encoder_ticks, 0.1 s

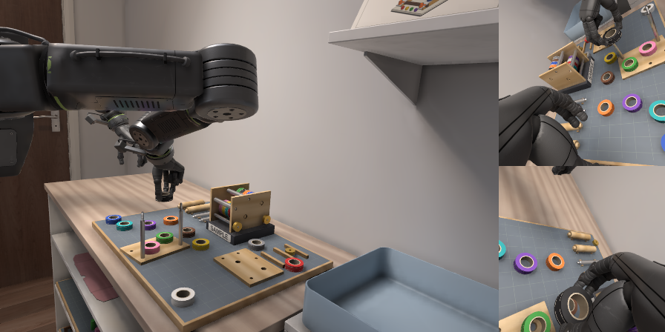R joints 95 38 -113 129 43 -55 72, 421 -31 153, 0 0 -100, 80 60 0, 37, tips 13 14 104, 20 64 105, 5 64 105, -8 35 47, -18 35 43. L joints 112 72 -123 122 99 -40 -16, 440 215 191, 0 0 -100, -52 85 0, 53, tips 13 -6 105, 20 -71 105, 5 -72 105, -8 -34 55, -18 -33 50. Torso joints 730. Base. Camera 19 -768 401, 67 71 -20, 73 -68 6
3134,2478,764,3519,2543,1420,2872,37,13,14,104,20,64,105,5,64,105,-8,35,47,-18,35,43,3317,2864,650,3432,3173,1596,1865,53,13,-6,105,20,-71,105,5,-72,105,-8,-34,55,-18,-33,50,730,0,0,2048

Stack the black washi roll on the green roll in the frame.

3086,2474,750,3499,2483,1429,2884,22,13,25,102,20,57,104,5,57,103,-8,34,48,-18,35,43,3317,2864,650,3432,3173,1596,1865,53,13,-6,105,20,-72,105,5,-72,105,-8,-34,55,-18,-33,49,730,0,0,2048
